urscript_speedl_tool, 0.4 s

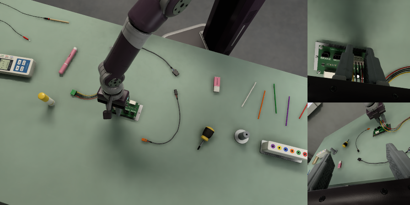R -33 681 651, 4 22 -98, -91 41 6, 94. L -134 877 213, -9 96 -26, -95 -1 30, 22. Camera 924, 1 96 27, 100 -1 0

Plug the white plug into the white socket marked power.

speedl(in_tool([0.000, 0.002, 0.002, 0.00, 0.00, 0.00]), a=5) # right
rq_move(0) # right
speedl(in_tool([0.009, 0.002, -0.017, 0.00, 0.00, 0.00]), a=5) # left
rq_move(222) # left
